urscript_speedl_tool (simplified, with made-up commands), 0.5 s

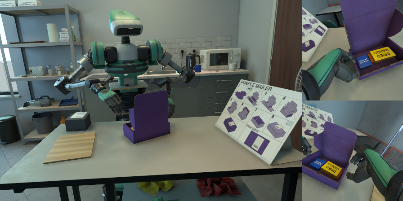R -175 299 984, 46 88 -6, 50 -32 -80, 35, tips 15 22 124, 21 72 125, 4 73 125, -12 72 122, -27 73 109. L 39 379 1089, -40 90 -19, -49 -3 87, 29, tips 18 -24 124, 21 -65 124, 4 -70 125, -12 -70 121, -27 -72 109. Base. Camera 456, -1 25 97, 100 5 0

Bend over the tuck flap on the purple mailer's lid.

right: speedl(in_tool([0.103, 0.142, -0.047, 0.03, -0.38, 0.05]), a=5)
right: rq_move(202)
right: set_thumb([0.002, 0.012, -0.002])
right: set_index([0.000, -0.007, -0.001])
right: set_middle([0.000, -0.006, -0.001])
right: set_ring([0.000, 0.000, 0.000])
right: set_little([0.000, 0.000, 0.000])
left: speedl(in_tool([0.000, -0.001, -0.001, 0.00, 0.00, -0.01]), a=5)
left: rq_move(187)
left: set_thumb([0.000, -0.005, -0.001])
left: set_index([0.000, 0.000, 0.000])
left: set_middle([0.000, 0.000, 0.000])
left: set_ring([0.000, 0.000, 0.000])
left: set_little([0.000, 0.000, 0.000])
set_base([0.000, 0.000, 0.000])
